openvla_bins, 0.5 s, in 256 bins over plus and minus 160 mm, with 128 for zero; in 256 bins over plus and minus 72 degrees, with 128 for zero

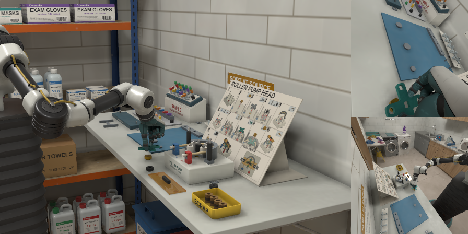R -96 104 1678, 0 97 24, 31 -22 92, 16, tips 15 25 124, 15 68 125, 6 44 68, -10 40 60, -21 40 55. Base. Camera 554, 0 -97 -24

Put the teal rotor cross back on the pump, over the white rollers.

194 64 64 128 129 128 3 128 128 128 128 128 128 128 128 125 128 128 127 127 129 125 128 128 128
